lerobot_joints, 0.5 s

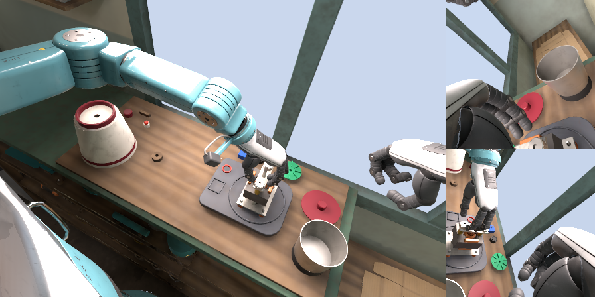R joints 96 63 -69 88 108 -77 -31, 525 -320 296, 0 0 -100, 55 83 0, 5, tips 18 33 106, 18 61 108, 6 43 74. L joints 92 7 -89 87 65 -55 32, 495 -122 169, 2 -3 -100, -57 82 -3, 26, tips 15 -27 124, 23 -67 125, 7 -68 125. Torso joints 296. Base. Camera 165 -236 657, 53 37 -76, 63 -78 7
{"right_j1.pos": 95.6, "right_j2.pos": 63.3, "right_j3.pos": -68.8, "right_j4.pos": 88.0, "right_j5.pos": 107.6, "right_j6.pos": -77.3, "right_j7.pos": -31.2, "right_grip.pos": 5, "right_thumb_x.pos": 17.7, "right_thumb_y.pos": 32.6, "right_thumb_z.pos": 106.3, "right_index_x.pos": 18.0, "right_index_y.pos": 61.4, "right_index_z.pos": 108.0, "right_middle_x.pos": 6.5, "right_middle_y.pos": 43.2, "right_middle_z.pos": 73.8, "left_j1.pos": 91.6, "left_j2.pos": 6.8, "left_j3.pos": -89.0, "left_j4.pos": 87.3, "left_j5.pos": 64.8, "left_j6.pos": -55.4, "left_j7.pos": 31.5, "left_grip.pos": 27, "left_thumb_x.pos": 15.3, "left_thumb_y.pos": -26.7, "left_thumb_z.pos": 124.5, "left_index_x.pos": 23.4, "left_index_y.pos": -67.2, "left_index_z.pos": 125.3, "left_middle_x.pos": 6.9, "left_middle_y.pos": -67.5, "left_middle_z.pos": 125.0, "t1.pos": 296.5, "forward.pos": 0.0, "left.pos": 0.0, "turn_left.pos": 0.0}

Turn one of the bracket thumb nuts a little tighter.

{"right_j1.pos": 95.6, "right_j2.pos": 63.1, "right_j3.pos": -68.9, "right_j4.pos": 87.7, "right_j5.pos": 107.5, "right_j6.pos": -77.5, "right_j7.pos": -31.3, "right_grip.pos": 5, "right_thumb_x.pos": 17.8, "right_thumb_y.pos": 32.5, "right_thumb_z.pos": 106.3, "right_index_x.pos": 17.9, "right_index_y.pos": 60.7, "right_index_z.pos": 107.3, "right_middle_x.pos": 6.4, "right_middle_y.pos": 43.2, "right_middle_z.pos": 73.9, "left_j1.pos": 90.5, "left_j2.pos": 6.9, "left_j3.pos": -89.5, "left_j4.pos": 87.0, "left_j5.pos": 63.7, "left_j6.pos": -54.5, "left_j7.pos": 31.5, "left_grip.pos": 27, "left_thumb_x.pos": 15.3, "left_thumb_y.pos": -26.8, "left_thumb_z.pos": 124.5, "left_index_x.pos": 23.4, "left_index_y.pos": -67.1, "left_index_z.pos": 125.4, "left_middle_x.pos": 6.9, "left_middle_y.pos": -68.2, "left_middle_z.pos": 125.3, "t1.pos": 296.4, "forward.pos": 0.2, "left.pos": -0.1, "turn_left.pos": 0.0}
